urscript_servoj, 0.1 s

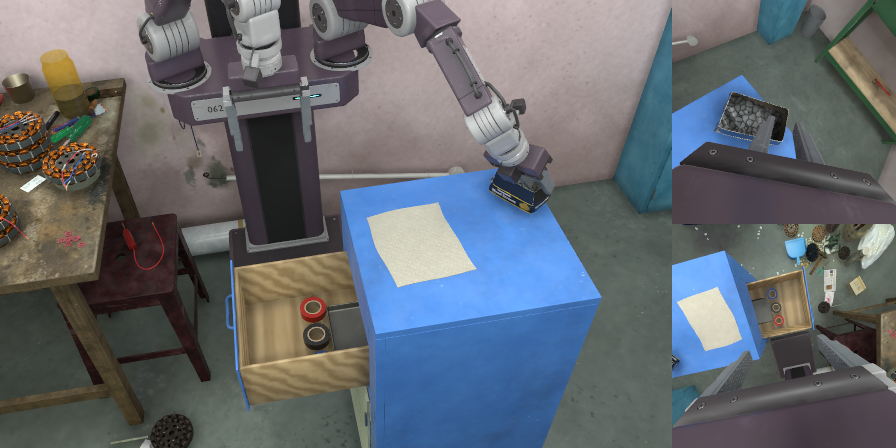R joints -26 32 63 0 85 26, 453 3 538, 0 0 -100, 0 -100 0, 110. L joints 22 60 65 -44 59 131, 470 521 348, -17 57 -81, 80 55 22, 33. Torso joints 653. Camera 1362 4 1207, -71 8 -70, 16 99 -5
servoj([-0.4514, 0.5653, 1.0910, -0.0006, 1.4860, 0.4514]) # right
rq_move(0) # right
servoj([0.3869, 1.0484, 1.1428, -0.7597, 1.0272, 2.2900]) # left
rq_move(179) # left
set_torso([0.653])

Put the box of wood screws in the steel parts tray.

servoj([-0.4509, 0.5646, 1.0922, -0.0005, 1.4857, 0.4509]) # right
servoj([0.4163, 1.0939, 1.1252, -0.7802, 0.9903, 2.2962]) # left
